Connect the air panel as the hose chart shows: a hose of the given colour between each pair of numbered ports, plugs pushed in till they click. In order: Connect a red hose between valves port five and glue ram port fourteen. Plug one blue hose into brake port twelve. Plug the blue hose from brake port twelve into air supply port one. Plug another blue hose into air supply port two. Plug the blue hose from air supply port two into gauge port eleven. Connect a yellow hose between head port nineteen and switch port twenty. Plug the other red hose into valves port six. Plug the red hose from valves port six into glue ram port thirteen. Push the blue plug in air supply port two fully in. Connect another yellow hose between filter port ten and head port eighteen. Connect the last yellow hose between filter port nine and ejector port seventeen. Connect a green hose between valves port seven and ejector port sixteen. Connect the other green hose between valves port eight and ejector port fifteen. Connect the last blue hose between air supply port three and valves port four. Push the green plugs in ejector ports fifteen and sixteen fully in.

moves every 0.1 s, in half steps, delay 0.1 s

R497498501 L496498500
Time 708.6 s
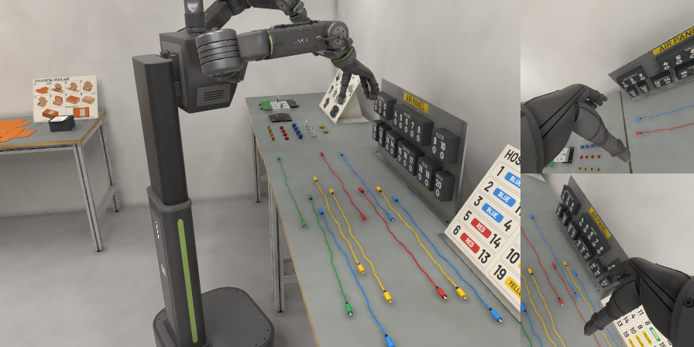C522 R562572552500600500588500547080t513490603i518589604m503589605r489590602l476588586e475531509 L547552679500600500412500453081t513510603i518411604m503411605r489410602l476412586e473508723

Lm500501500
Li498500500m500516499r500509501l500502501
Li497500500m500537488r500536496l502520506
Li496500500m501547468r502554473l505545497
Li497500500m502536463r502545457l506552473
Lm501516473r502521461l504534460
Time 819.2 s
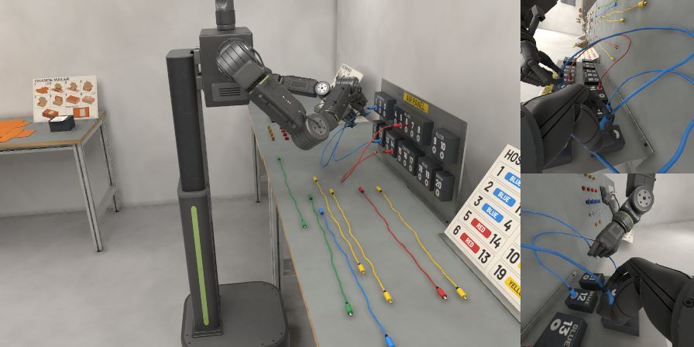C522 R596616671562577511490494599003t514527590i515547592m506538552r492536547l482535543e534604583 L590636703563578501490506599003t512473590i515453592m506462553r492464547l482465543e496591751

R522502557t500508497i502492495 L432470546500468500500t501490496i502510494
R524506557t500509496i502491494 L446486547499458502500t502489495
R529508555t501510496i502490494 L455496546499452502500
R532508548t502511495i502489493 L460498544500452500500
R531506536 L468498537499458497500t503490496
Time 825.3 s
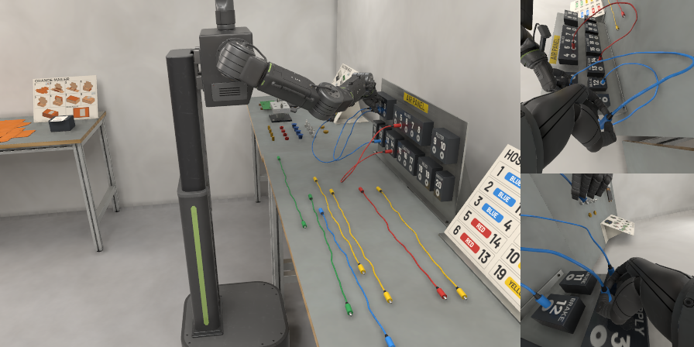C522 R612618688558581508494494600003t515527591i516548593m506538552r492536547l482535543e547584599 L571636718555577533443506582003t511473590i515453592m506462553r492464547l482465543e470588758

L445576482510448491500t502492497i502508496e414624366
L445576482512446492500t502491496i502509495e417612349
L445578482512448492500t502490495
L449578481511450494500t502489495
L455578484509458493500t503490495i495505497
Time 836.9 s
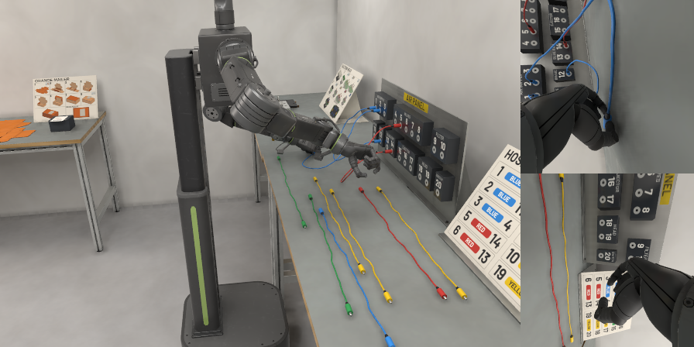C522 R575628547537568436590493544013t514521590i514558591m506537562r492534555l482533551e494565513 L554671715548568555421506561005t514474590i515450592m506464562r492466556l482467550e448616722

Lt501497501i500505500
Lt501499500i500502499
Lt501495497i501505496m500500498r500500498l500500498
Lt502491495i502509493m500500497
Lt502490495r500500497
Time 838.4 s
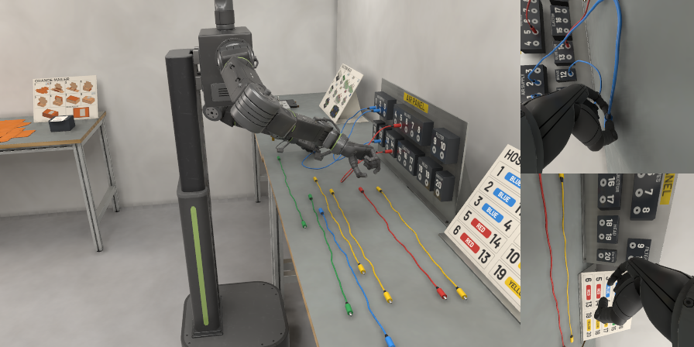C522 R575628547537568436590493544013t514521590i514558591m506537562r492534555l482533551e494565513 L554668714548568556421506561002t514473590i517452592m506463554r492467549l482467544e447615723

L487404488t502495498i500505497
L488396487r499499499l500499499
L490402487t501493497i501507496
L492432493t500492496
L495462496t501491496i502509495r500499499
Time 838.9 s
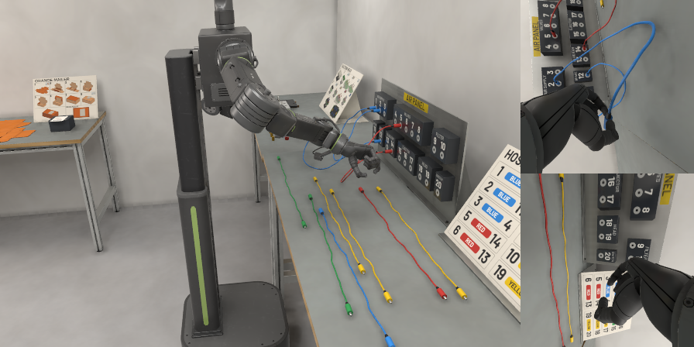C522 R575628547537568436590493544013t514521590i514558591m506537562r492534555l482533551e494565513 L552650712548568555421506561003t515473590i515452592m506463553r491465547l482465543e445611730

Lt501490495i502510494
Lt500493497i501507496
Lt500495498i500505497r500499500
hold
hold
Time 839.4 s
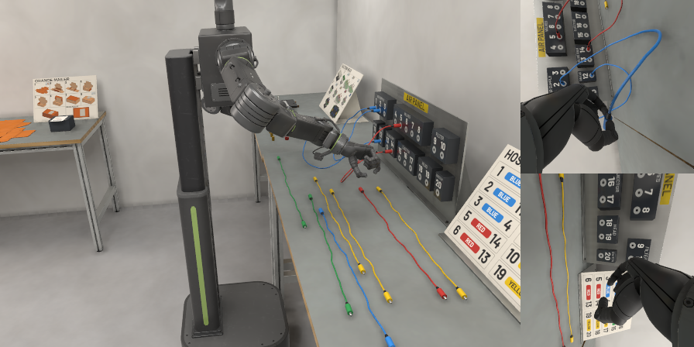C522 R575628547537568436590493544013t514521590i514558591m506537562r492534555l482533551e494565513 L552647711548568556421506561003t514473590i515452592m506463553r492464547l482465543e445609732

hold
L499500502
L498500504
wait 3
L505498498497506501500
L512494492497514501500
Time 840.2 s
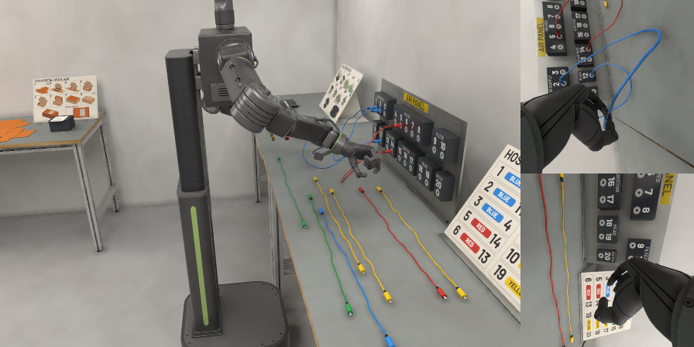C522 R575628547537568436590493544013t514521590i514558591m506537562r492534555l482533551e494565513 L552647712548568555421506561003t514473590i515452592m506463553r492464547l482465543e445609732

L526488485497526503500
L537482478498536506500
L545478475497544507500
L548476472494550509500t500493497i501507496
L550476473494550509500t501492497i502508496
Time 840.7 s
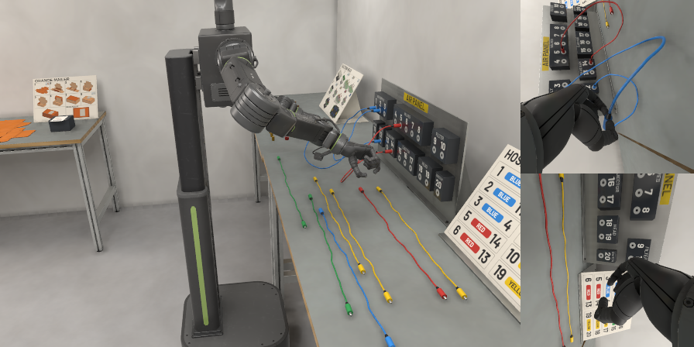C522 R575628547537568436590493544013t514521590i514558591m506537562r492534555l482533551e494565513 L559645707556570544435505576003t514473590i515452592m506463553r492464547l482465543e454605742

L550476473494552509500t501491496i502509495
L550474473494550509500t501490495i502510494
L551474475494550509500t501489495
L555478477494548509500
L564484481494546509500t502489495
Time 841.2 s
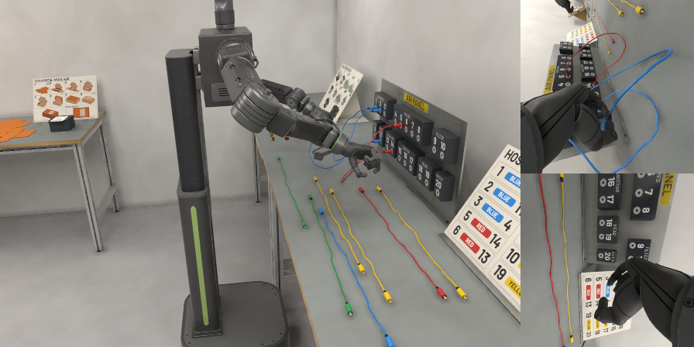C522 R575628547537568436590493544013t514521590i514558591m506537562r492534555l482533551e494565513 L568641701563574523461505592003t514473590i516453592m506463553r492464547l482465543e474592755

L584500489495538507500i502510494
L605516497496530505500
L620530503497522503500
L623536505497518501500
L611534502
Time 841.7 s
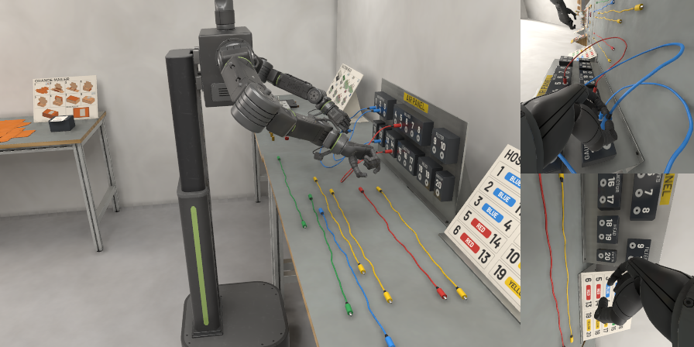C522 R575628547537568436590493544013t514521590i514558591m506537562r492534555l482533551e494565513 L588643698563578504486506599002t514473590i516453592m506463553r492464547l482465543e497583755

L592530501498508499500
L565520500
L540514501
L522508500
L513504501t502491496i502508495
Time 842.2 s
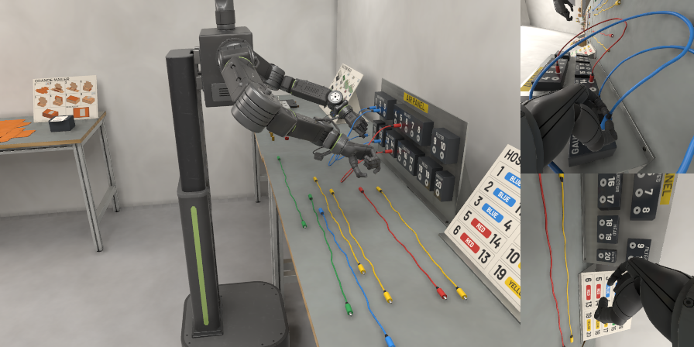C522 R575628547537568436590493544013t514521590i514558591m506537562r492534555l482533551e494565513 L604648699563578501491507599002t514473590i516453592m506463553r492464547l482465543e509590744

Lt502494497i501505497
L502502501t501496498i500504498
hold
hold
hold
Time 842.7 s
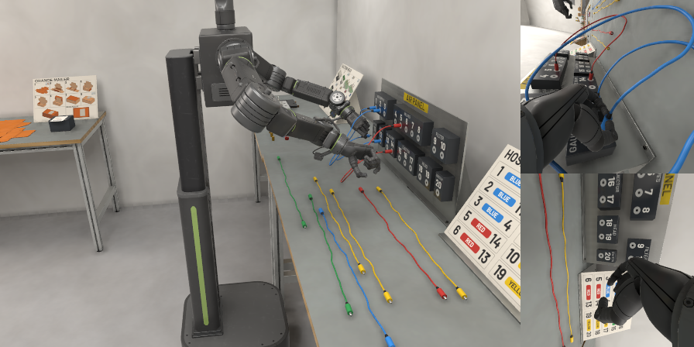C522 R575628547537568436590493544013t514521590i514558591m506537562r492534555l482533551e494565513 L605649699563578501491507599003t514473590i515452592m506463553r492464547l482465543e511591742

R497498501 L506496502500494506500
L514496503499488513500
L516494502499488513500
L514496502
L511498500
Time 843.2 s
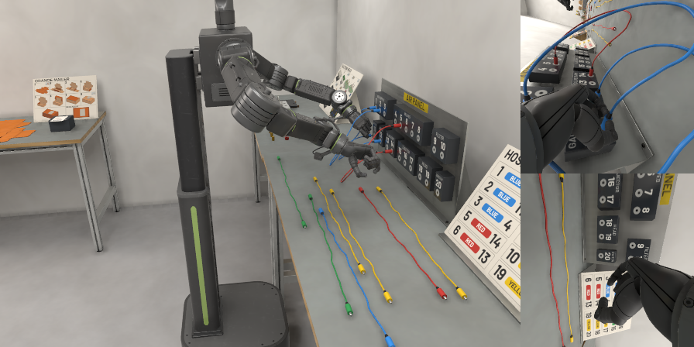C522 R575628547537568436590493544013t514521590i514558591m506537562r492534555l482533551e494565513 L607649699559581503486506599003t514473590i515452592m506463553r492464547l482465543e513590741

L510498502
hold
hold
Lt501495498i501506497
Lt501493497i501507496
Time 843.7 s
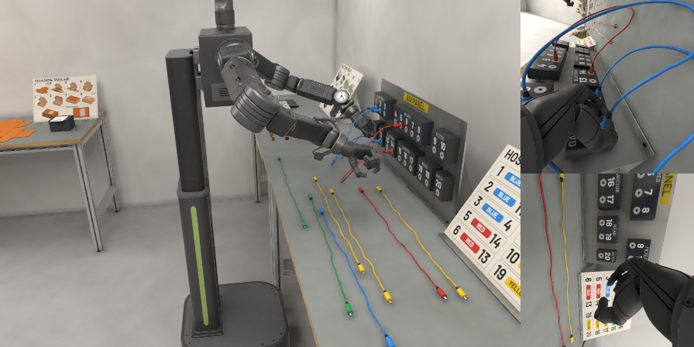C522 R575628547537568436590493544013t514521590i514558591m506537562r492534555l482533551e494565513 L609649699558581504485506599003t514473590i515452592m506463553r492464547l482465543e515589739

Lt501492497i502508496
Lt501491496i502509495
Lt501488495i502512493
Lt502482491i503517488m500500501l500500501
Lt503480489i503519486
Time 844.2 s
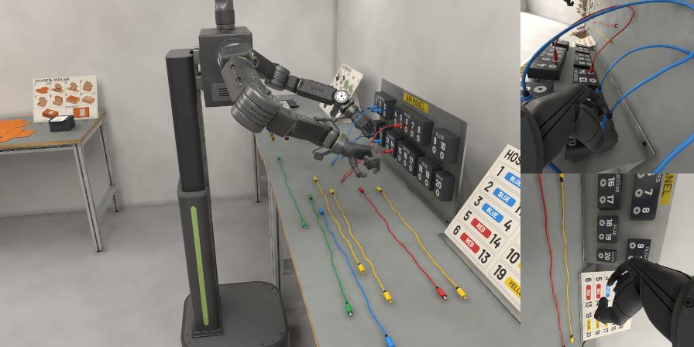C522 R575628547537568436590493544013t514521590i514558591m506537562r492534555l482533551e494565513 L609649699558581504485506599002t514472590i517453592m506463553r492464547l482465543e515589739

Lt503479488i503520485
Lm500500499
Ll500500499
hold
L501498503
hold
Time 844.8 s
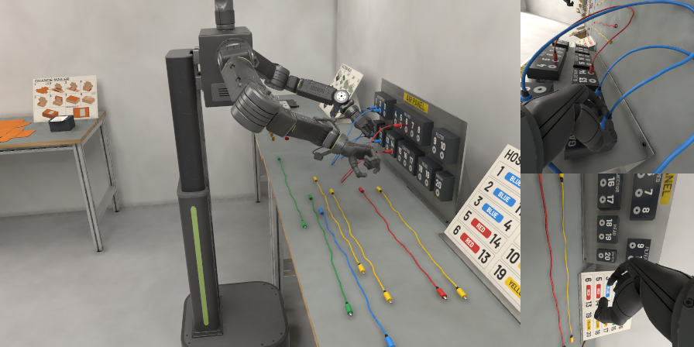C522 R575628547537568436590493544013t514521590i514558591m506537562r492534555l482533551e494565513 L609649699558582504485506599002t513472590i516452592m506463553r492464547l481465543e515589739

L505498504
L507498505
L509498506500500500500
L510498506
L512498507
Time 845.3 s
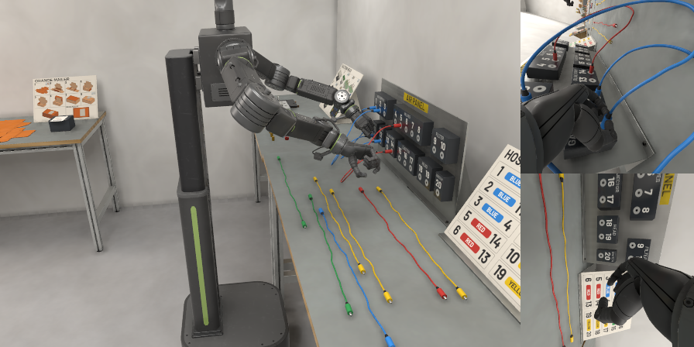C522 R575628547537568436590493544013t514521590i514558591m506537562r492534555l482533551e494565513 L609649699558582504485506599002t513472590i516452592m506463552r492464547l481465542e515590739

L514498508
L515498506
L515496506
L515496506
L515496506
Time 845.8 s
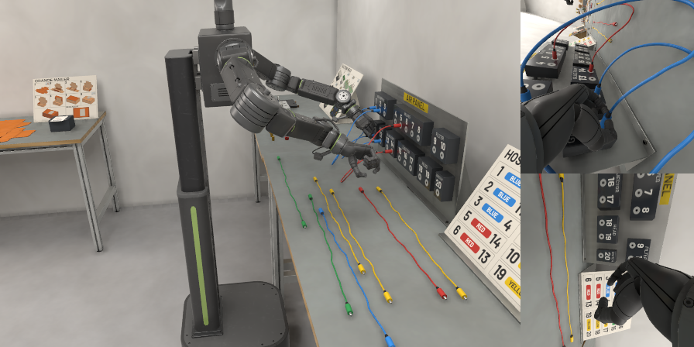C522 R575627547537568436590493544013t514521590i514558591m506537562r492534555l482533551e494565513 L611649700557582504485506599001t514471589i516452592m506463552r492464547l481465542e516590737

hold
hold
L505496504
L497496501
hold
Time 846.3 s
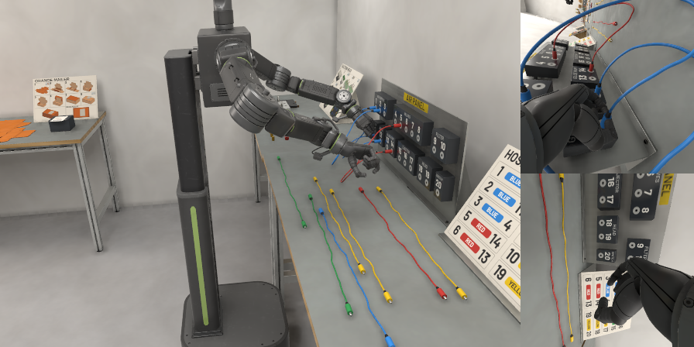C522 R575627547537568436589493544013t514521590i514558591m506537562r492534555l482533551e494565513 L611649700558581504485506599001t514471589i516452592m506463552r492464547l482465542e517590737

hold
L497496501
hold
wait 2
Lt502489495i502512493
Lt500500499i500501500
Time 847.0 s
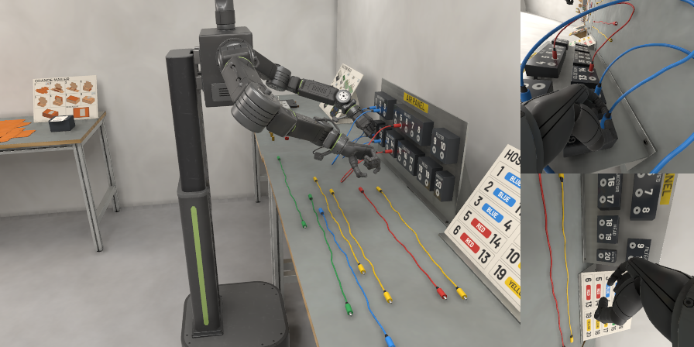C522 R575628547537568436590493544013t514521590i514558591m506537562r492534555l482533551e494565513 L611649700558582504485506599001t514471590i515452593m506463552r492464547l482465542e516590738

Lt500501500i500499500
Lt500502500i499498500
Lt500502500i499498499
Lt500503500i499498500
Lt500508501i499491499m500501504r500502502l501501503
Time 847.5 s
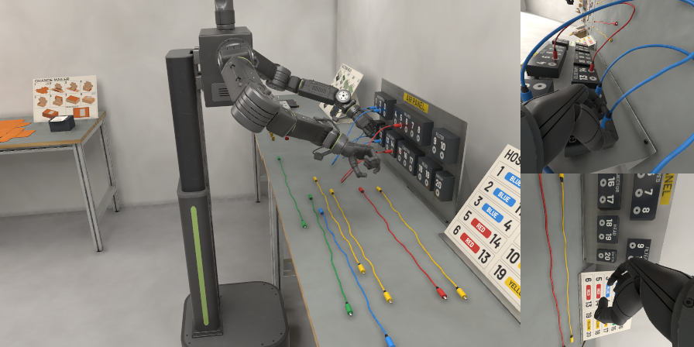C522 R575628547537568436590493544013t514521590i514558591m506537562r492534555l482533551e494565513 L611649700558581504485506599005t514474590i515449593m506463552r492464547l482465542e516590738

Lt500505501i499493499m500501506r500501503l500501503
Lt500502500m500502506r500502506l500502507
Lm499500505r500500504l500501506
L496494500m499499504r500500502l500501505
L492486499r500500502l500500505
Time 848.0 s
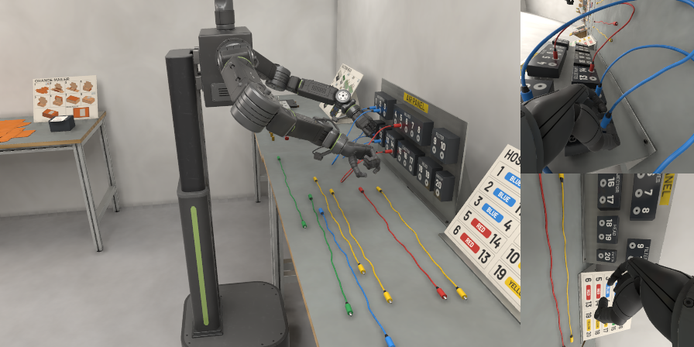C522 R575627547537568436590493544013t514521590i514558591m506537562r492534555l482533551e494565513 L610649700558581504485506599013t514479590i514442592m505464560r492465553l482468548e516590738

L478472502i500501500l500499505
L456454508500498500500m500500501
L430438519500494500500r500500501l501500500
L404428528502488501500l500500497
R497500503500502500500 L388430532503482499500r500501501
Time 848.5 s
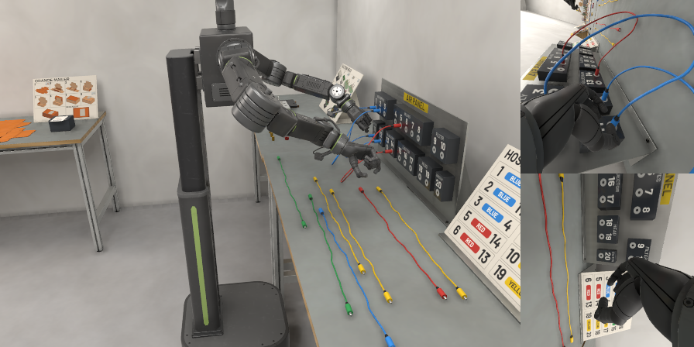C522 R575628547537568436590493544013t514521590i514558591m506537562r492534555l482533551e494565513 L604642701558581505483506598013t514479590i514443592m505463562r492466555l482467553e511586745

R497506503500504500500 L376442527503476499500
R498514506500508500500 L370464516503470499500
R497522507500512500500 L366486499503462499500
R498530510501514498500 L365500488503454497500
R497532512501516498500e511552520 L368508485505450493500
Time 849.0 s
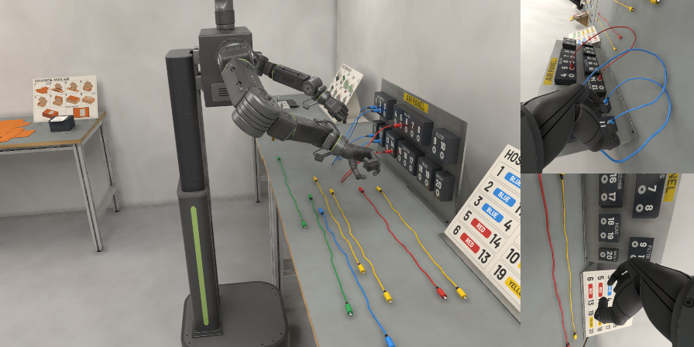C522 R575630548534568435591493540013t514521590i514558591m506537562r492534555l482533551e494569514 L579634706556581519464503593013t514479590i514443592m505463562r492467555l482467550e492577760

R502534512500516500500 L387508486506448491500
R508534512500516500500 L418506490506446491500
R514532512500514500500 L449506492506444491500
R521532513500514500500 L476506495506444491500
R523532514500514500500 L491508496507444494500
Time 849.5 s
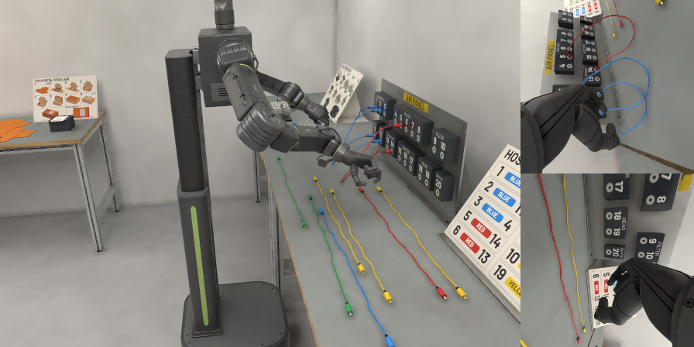C522 R576636550527568432595493531013t514521590i514558591m506537562r492534555l482533551e497579518 L562635704550578538437502578013t514479590i514443592m505463562r492467555l482467550e477584759

R524530514500512500500 L497508497507446494500
R523530514500512500500 L499508497507446494500
R523530512500512500500 L499508497507446494500e518574434
R523530512500514500500 L502508494507446494500e512584418
R525530512500514500500 L505506493507446494500e473616366
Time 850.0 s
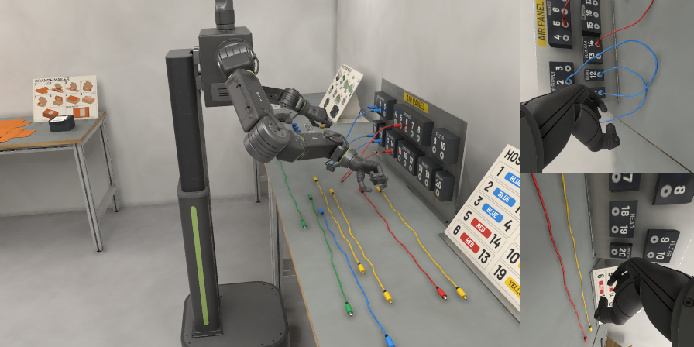C522 R581643552520568429597493521013t514521590i514558591m506537562r492534555l482533551e500589525 L560637704534574558412503547013t514479590i514443592m505463562r492467555l482467550e477600749

R527530513500514500500 L504508495508446497500e442630319
R527530513500512500500 L497512501508446497500e433620293
R536532513501512498500 L491520505509446499500e450586305
R555536514499512497500 L491530505509448499500e472556335
R578540517498510499500 L495538502507452499500e492532367
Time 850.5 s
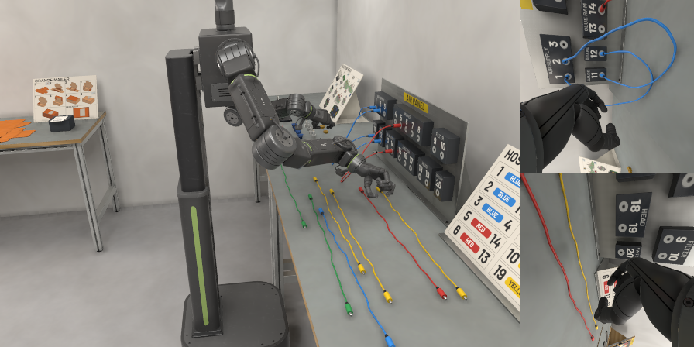C522 R587650554514568428599493512013t514521590i514558591m506537562r492534555l482533551e505597533 L561639703513571569401505514013t514479590i514443592m505463562r492467555l482467550e470621718

R594544519500510500500 L499546502507456499500e503518393
R592540518500508500500 L500544500505464498500e507510414
R574530515501506498500 L498536499505472498500e506506433
R549518512501504498500 L496524498503482497500e501504449
R527510507 L496514498503490499500e500502459
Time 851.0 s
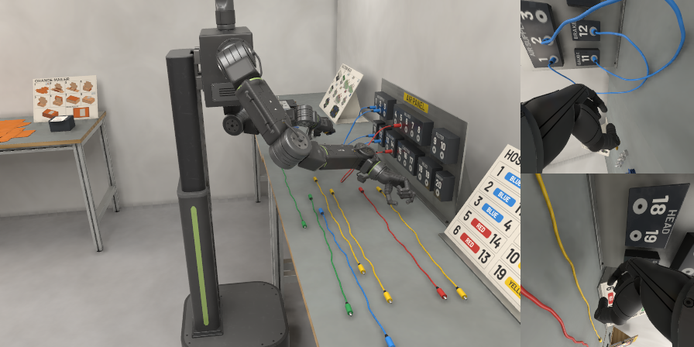C522 R604658557508568427600493505013t514521590i514558591m506537562r492534555l482533551e516604547 L561646704495568573401506488013t514479590i514443592m505463562r492467555l482467550e470625697

R514504503 Le499502471
hold
hold
L497500501
hold
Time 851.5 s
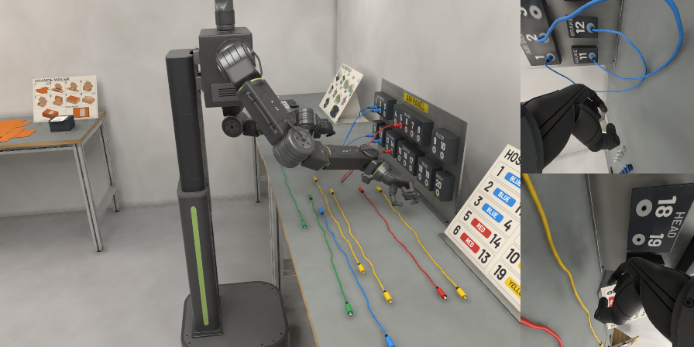C522 R607659558508568427600493505013t514521590i514558591m506537562r492534555l482533551e519605551 L561648703493568573401506485013t514479590i514443592m505463562r492467555l482467550e469626692

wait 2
B500498500
B500492500
B499483500
B499474500
B499465500
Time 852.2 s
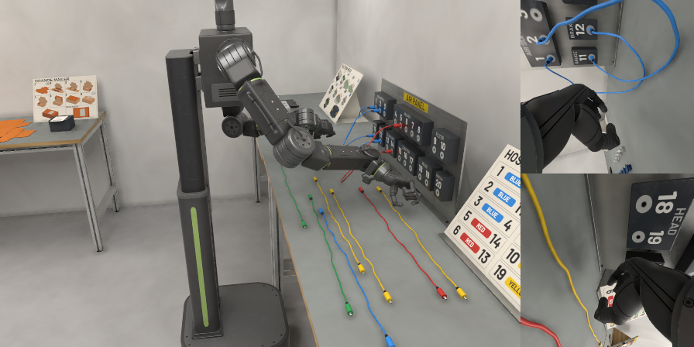C522 R607659556509568427600493505013t514521590i514558591m506537562r492534555l482533551e519605548 L561648701493568573401506485013t514479590i514443592m505463562r492467555l482467550e469626688

B498457500
B498451500
B498445500
B498441500
B497438501
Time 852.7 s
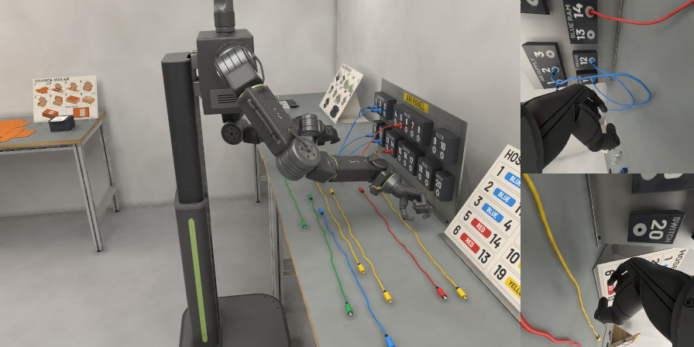C522 R608659535509568427600493505013t514521590i514558591m506537562r492534555l482533551e520605525 L562648680493568573401506485013t514479590i514443592m505463562r492467555l482467550e471626665

B497436501
B497435500
B497437500
B497439500
L498500504 B498442500
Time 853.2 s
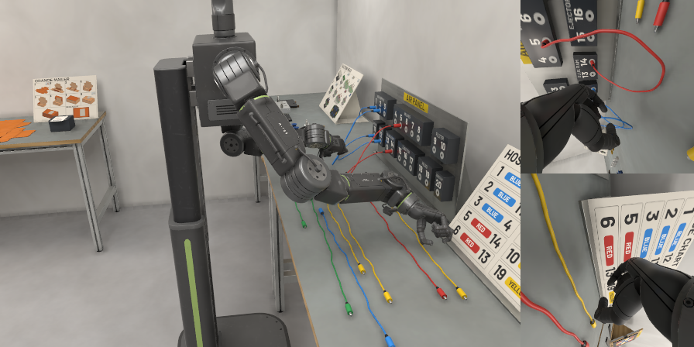C522 R610659501509568427600493505013t514521590i514558591m506537562r492534555l482533551e522605491 L563648647493568573401506485013t514479590i514443592m505463562r492467555l482467550e472626632

B498447500
B498454500
B498461500
B499469500
B499477501
